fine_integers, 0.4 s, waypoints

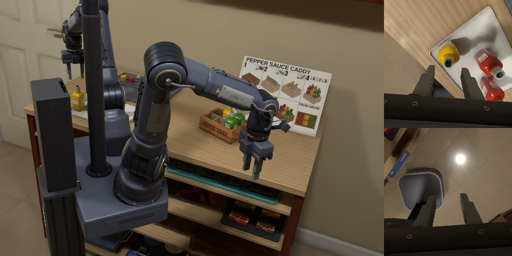R 349 -330 242, 0 0 -100, 0 -100 0, 40. L 33 649 176, 0 0 -100, 100 -5 0, 43. Base. Camera -283 -1138 962, 40 77 -50, 90 -43 7
34947,-33037,24170,-31413,19,40,3991,3305,64947,17559,-22733,-21638,-44,4312,0,0,0

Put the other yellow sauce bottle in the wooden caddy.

34949,-33041,24171,-31405,19,45,3991,3333,64561,12119,-22735,-21637,-46,4312,0,-5,-4
